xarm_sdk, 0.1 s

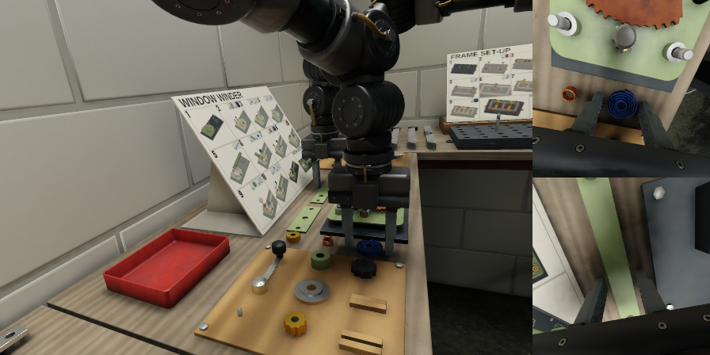R 558 -109 872, 0 0 -100, -98 -20 0, 40. L 375 130 873, 0 0 -100, -98 -21 0, 49. Base. Camera 236 549 1126, 59 -75 -29, -80 -59 -11
right.set_servo_cartesian([558.1, -109.5, 872.0, 179.9, -0.1, -78.5])
right.set_gripper_position(312)
left.set_servo_cartesian([374.9, 130.1, 872.6, 179.9, 0.0, -78.1])
left.set_gripper_position(378)
base.move(0.0, 0.0, 0.0)

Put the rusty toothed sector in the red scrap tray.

right.set_servo_cartesian([557.1, -112.3, 892.8, 179.9, -0.1, -80.0])
left.set_servo_cartesian([376.0, 128.1, 893.4, 179.9, 0.0, -78.2])
